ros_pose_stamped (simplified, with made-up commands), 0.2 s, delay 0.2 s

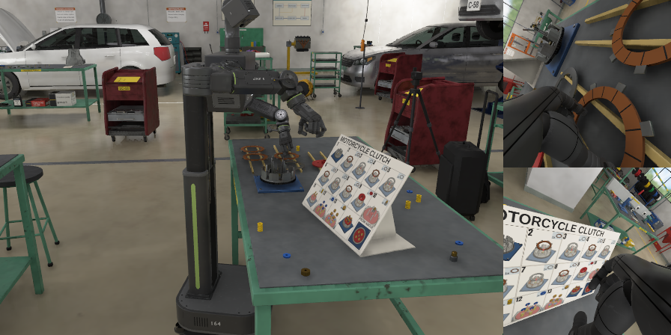R 402 -421 1138, 0 0 -100, 91 -43 0, 20, tips 14 17 90, 14 62 92, 5 37 62, -8 34 56, -18 33 50. L 264 282 866, 27 1 -96, -1 100 1, 47, tips 15 0 105, 13 -81 106, 5 -37 62, -8 -33 55, -18 -33 50. Base. Camera 439 -1879 1504, -15 94 -31, 99 16 0
right_pose: {position: {x: 0.4024, y: -0.4206, z: 1.1378}, orientation: {x: -0.844, y: -0.536, z: -0.001, w: 0.001}}
right_gripper: {position: 0.0202}
right_thumb: {thumb_x: 0.0136, thumb_y: 0.0166, thumb_z: 0.0905}
right_index: {index_x: 0.0136, index_y: 0.0619, index_z: 0.0917}
right_middle: {middle_x: 0.0050, middle_y: 0.0369, middle_z: 0.0619}
right_ring: {ring_x: -0.0085, ring_y: 0.0336, ring_z: 0.0556}
right_little: {little_x: -0.0180, little_y: 0.0328, little_z: 0.0498}
left_pose: {position: {x: 0.2639, y: 0.2824, z: 0.8661}, orientation: {x: -0.004, y: 0.991, z: 0.003, w: 0.136}}
left_gripper: {position: 0.0468}
left_thumb: {thumb_x: 0.0147, thumb_y: 0.0003, thumb_z: 0.1053}
left_index: {index_x: 0.0131, index_y: -0.0814, index_z: 0.1062}
left_middle: {middle_x: 0.0053, middle_y: -0.0366, middle_z: 0.0620}
left_ring: {ring_x: -0.0082, ring_y: -0.0334, ring_z: 0.0553}
left_little: {little_x: -0.0180, little_y: -0.0331, little_z: 0.0497}
base: {forward: 0.0000, left: 0.0000, turn_left: 0.000}

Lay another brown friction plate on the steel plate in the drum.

right_pose: {position: {x: 0.4025, y: -0.4204, z: 1.1378}, orientation: {x: -0.844, y: -0.536, z: -0.001, w: 0.001}}
right_gripper: {position: 0.0206}
right_thumb: {thumb_x: 0.0137, thumb_y: 0.0168, thumb_z: 0.0905}
right_index: {index_x: 0.0137, index_y: 0.0616, index_z: 0.0917}
right_middle: {middle_x: 0.0050, middle_y: 0.0364, middle_z: 0.0611}
right_ring: {ring_x: -0.0085, ring_y: 0.0337, ring_z: 0.0550}
right_little: {little_x: -0.0178, little_y: 0.0328, little_z: 0.0498}
left_pose: {position: {x: 0.2638, y: 0.2817, z: 0.8791}, orientation: {x: -0.004, y: 0.991, z: 0.002, w: 0.136}}
left_gripper: {position: 0.0804}
left_thumb: {thumb_x: 0.0151, thumb_y: 0.0257, thumb_z: 0.0953}
left_index: {index_x: 0.0121, index_y: -0.1111, index_z: 0.0897}
left_middle: {middle_x: 0.0052, middle_y: -0.0367, middle_z: 0.0622}
left_ring: {ring_x: -0.0082, ring_y: -0.0335, ring_z: 0.0551}
left_little: {little_x: -0.0178, little_y: -0.0331, little_z: 0.0498}
base: {forward: -0.0001, left: 0.0000, turn_left: 0.000}
